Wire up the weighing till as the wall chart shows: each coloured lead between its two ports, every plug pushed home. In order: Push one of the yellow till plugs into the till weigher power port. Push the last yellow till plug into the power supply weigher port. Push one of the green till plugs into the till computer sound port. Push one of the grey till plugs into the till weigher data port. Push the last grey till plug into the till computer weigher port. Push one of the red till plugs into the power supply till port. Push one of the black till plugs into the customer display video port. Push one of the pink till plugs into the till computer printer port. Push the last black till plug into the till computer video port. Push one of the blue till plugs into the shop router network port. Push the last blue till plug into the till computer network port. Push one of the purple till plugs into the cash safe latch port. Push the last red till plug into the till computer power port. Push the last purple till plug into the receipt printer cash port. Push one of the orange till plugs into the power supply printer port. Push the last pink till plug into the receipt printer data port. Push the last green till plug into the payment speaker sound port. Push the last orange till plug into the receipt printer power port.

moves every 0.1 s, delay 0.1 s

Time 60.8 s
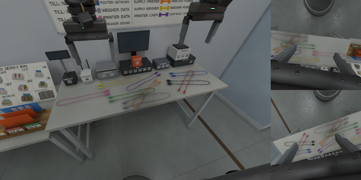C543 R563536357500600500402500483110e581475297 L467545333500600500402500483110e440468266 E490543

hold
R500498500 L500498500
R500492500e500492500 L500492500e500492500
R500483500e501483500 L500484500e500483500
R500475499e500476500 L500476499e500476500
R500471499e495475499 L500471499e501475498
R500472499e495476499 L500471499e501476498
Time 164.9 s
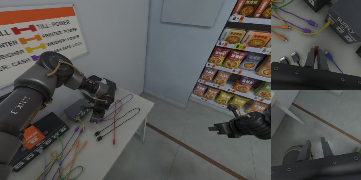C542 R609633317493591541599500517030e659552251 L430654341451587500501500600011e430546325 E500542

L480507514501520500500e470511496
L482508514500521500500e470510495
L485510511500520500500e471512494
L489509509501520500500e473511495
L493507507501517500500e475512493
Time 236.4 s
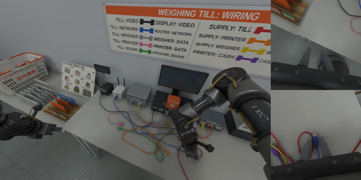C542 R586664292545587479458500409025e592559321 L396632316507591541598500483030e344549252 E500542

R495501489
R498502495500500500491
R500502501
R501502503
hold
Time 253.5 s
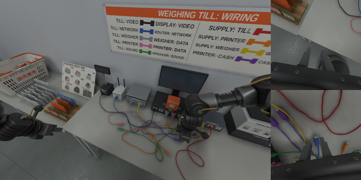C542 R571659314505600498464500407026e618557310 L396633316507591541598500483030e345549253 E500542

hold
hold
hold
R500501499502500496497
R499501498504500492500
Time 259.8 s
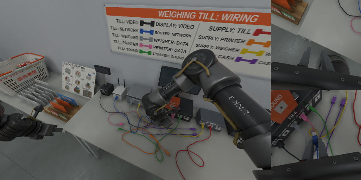C542 R552652337543587526553499415014e558544324 L396634316507591541598500483030e345549253 E500542

R482507520501479501500e508513502
R487510521501480500500e516519502
R494512521500480500500e522519503
R498514518500480500500e526519501
R500510515500480501500e532515500
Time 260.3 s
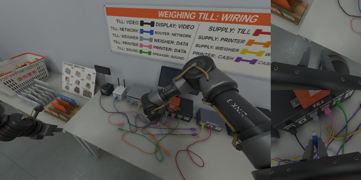C542 R544656347531587539579499438014e562550325 L396634316507591541598500483030e345549253 E500542

R501508509500482501500e531513499
R501506506501486501500e529513499
R500502503501492500500e517509499
hold
R500501500
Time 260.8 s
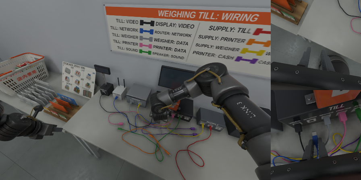C542 R544660352519586546592500461014e574556324 L396633316507591541598500483030e344549253 E500542

hold
R500500500
R501500503
R503500508
R506500513e514506499
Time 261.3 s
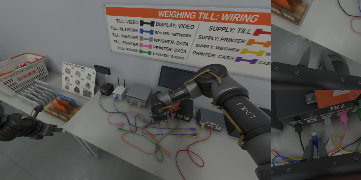C542 R544660352519586546592500461014e575557324 L396634316507591541598500483030e345549253 E500542

R507500516e517509498
R507500515e514505499
R505500512
R503500508
R502500506
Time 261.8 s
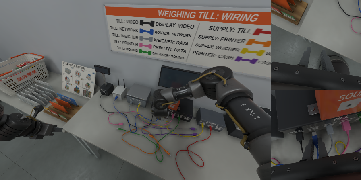C542 R547660358519587546592500461014e580559323 L396633316507591541598500483030e344549253 E500542

R502500505
R503500505
R503499506
R503500507
R503500506
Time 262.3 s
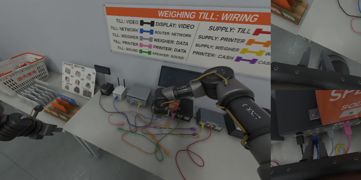C542 R548660361519587546592500461014e581559324 L396633316507591541598500483030e345549253 E500542

hold
hold
R503500507
R505500511
R506500514501500500500
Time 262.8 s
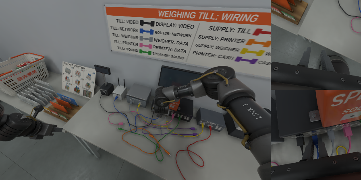C542 R549660362519587546592500462014e581559324 L396633316507591541598500483030e345549253 E500542

R506501515
hold
hold
R503500507
R501500503
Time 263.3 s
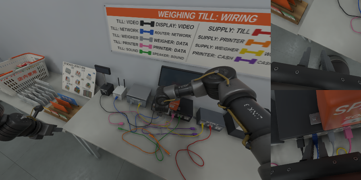C542 R549660364519588544592500462014e582559324 L396633317507591542598500483030e345549254 E500542

R500500501
R499500499
hold
hold
hold
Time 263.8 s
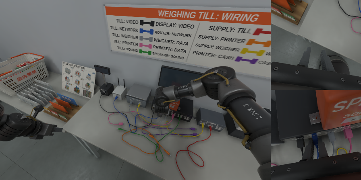C542 R549660363519587546592500461014e581559323 L396633316507591541598500483030e345549253 E500542

hold
R499500498
hold
hold
R499500498499500500511
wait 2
R499499499
R500499499
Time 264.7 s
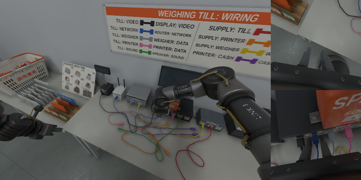C542 R549660362520587546592500461025e581559323 L396634316507591541598500483030e345549253 E500542

R499495497
R498491493
R495483486500504500500
R493478480500508500500
R490474473500512500500e478481504
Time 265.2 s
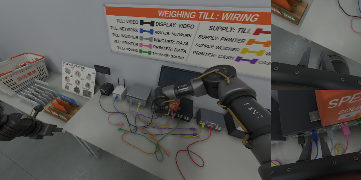C542 R548656359520587546592500460025e581557323 L396634316507591541598500483030e344549253 E500542

R488473467500514500500e465470503
R488477464500516500500e454467502
R489483466500516499500e454470499
R492490473499514499500e461478497
R494493480499511499500e469480496
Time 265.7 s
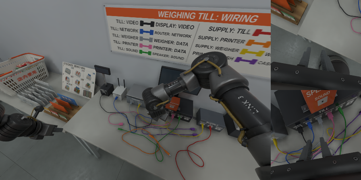C542 R543646346528587541582501442025e565545324 L396634316507591541598500483030e345549253 E500542

R497496489500507500500e481488497
Re492496499
hold
hold
hold
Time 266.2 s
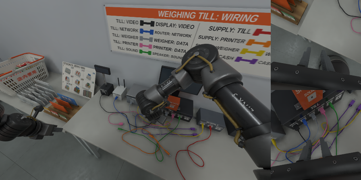C542 R540644339533586537574501432025e557540323 L396634316507591541598500483030e345549253 E500542

hold
hold
R501500501
hold
hold
hold
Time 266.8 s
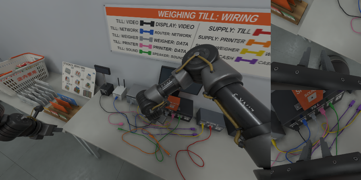C542 R541644340533587537574501432025e557540323 L396634316507591541598500483030e345549253 E500542

B500500499
B500500491
B500500477
R502500500 B500500460
L503499501 B500500446
R503500500499501500500 L503499502 B500500435
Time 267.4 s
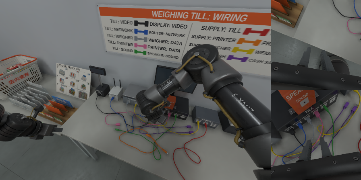C542 R541644340534586537574500432025e558540324 L397634316507591541598500483030e345549253 E500542

B500500430
B500500430
B500500436
B500500443
B500500456
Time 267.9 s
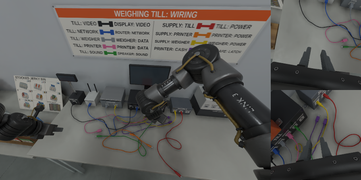C542 R541644339534587536573500432025e557540323 L397634316507591541598500483030e345549253 E500542

L499500499 B500500471
R499500500
L498500498
hold
R499500500 L499500499
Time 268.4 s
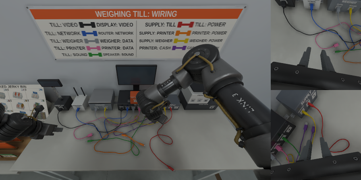C542 R541644339534587536573500432025e557540323 L396634316507591541598500483030e344549253 E500542

R500500500
R501500500500499500500
hold
hold
R500500501500501500500
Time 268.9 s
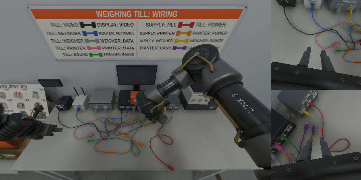C542 R541644339534587537574500432025e557540323 L396634316507591541598500483030e344549253 E500542

R500503509499505501500
R501508518498510502500
R501512530498515503500
R500516538498518503500
R500519539498519504500
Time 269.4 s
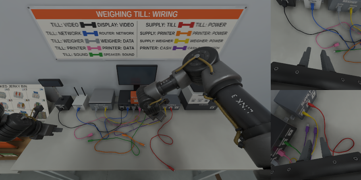C542 R541646344536588532567500426025e558543324 L396634316507591541598500483030e345549253 E500542

R499523534498518504500
R500523521498516504500
R500520509499513503500
R500512501
R500505499501503500500
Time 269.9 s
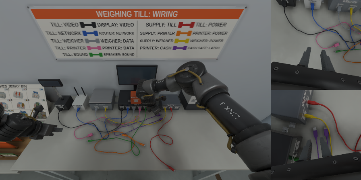C542 R541656359538591517542499409025e555555324 L396634316507591541598500483030e345549253 E500542

hold
R500500500500500500500
hold
hold
hold
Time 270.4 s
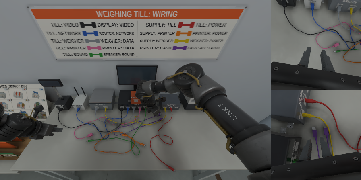C542 R541658359538591515538500408025e554556324 L396634316507591541598500483030e345549253 E500542

R504502501
R508506504500501500500
R511511506500502500500
R512515507500502500500
R509517505500502500500e504517498
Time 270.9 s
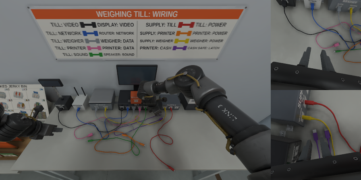C542 R544661361538591515537500407025e555558324 L396634316507591541598500483030e345549253 E500542

R505516502e503518498
R501512500e501513498
R500509500e499507498
hold
hold
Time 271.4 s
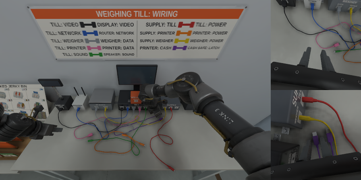C542 R546667362538591514535500406025e556565323 L396634316507591541598500483030e345549253 E500542

hold
R500500499500500500475
hold
R500500500
hold
hold
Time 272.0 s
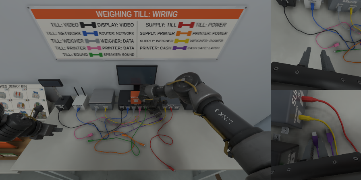C542 R546667362538591514535500406014e555565323 L396634316507591541598500483030e345549253 E500542

hold
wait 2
R500492500
R500483499
R503471497500497500500
R506464492500494500500
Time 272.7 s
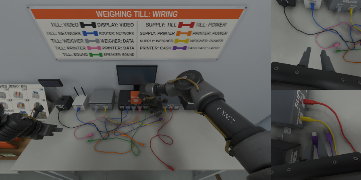C542 R546663361538591514536500407014e556563323 L396634316507591541598500483030e345549253 E500542

R515461482500490500500
R522463472500488500500
R531467466499487500500
R536473465499487500500e548467494
R543480470499487500500
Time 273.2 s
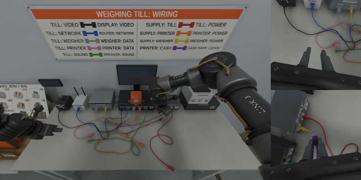C542 R553647352535591521551501414014e574546324 L396634316507591541598500483030e345549253 E500542

R549485477499487500500
R554490484499487500500
R557493489500487500500
R557496494500487500500
R557498497500487500500e570504464
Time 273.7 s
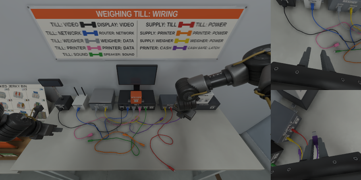C542 R577639342529591528569500427014e602537317 L396634316507591541598500483030e345549253 E500542

R557500499500487500500e571514457
R557501500500487500500e571521449
R558503501500487500500e566527443
R558505501501486500500e557523442
R558507501501486500500e546515444
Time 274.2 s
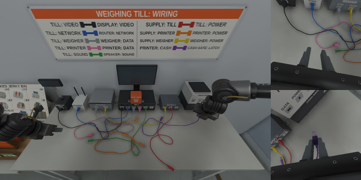C542 R608640341522592534584500446014e635543295 L396634316507591541598500483030e344549253 E500542

R556509501501486500500
R554512501500486500500
R553516501500486500500
R552520502501486500500
R551523505501487500500
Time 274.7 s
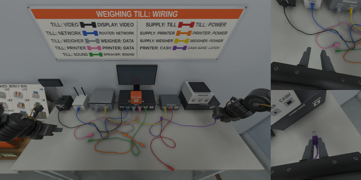C542 R632645341514592537594500465014e652550271 L396634316507591541598500483030e345549253 E500542

R545526515501487500500
R536526525500486499500
R520522532500486499500
R507516533501487500500
R499511526501489500500
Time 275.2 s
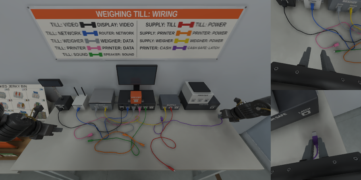C542 R653658351504592540599500489014e652556271 L396634316507591541598500483030e344549253 E500542

R497506518500490500500
R498503509
hold
hold
R499499500
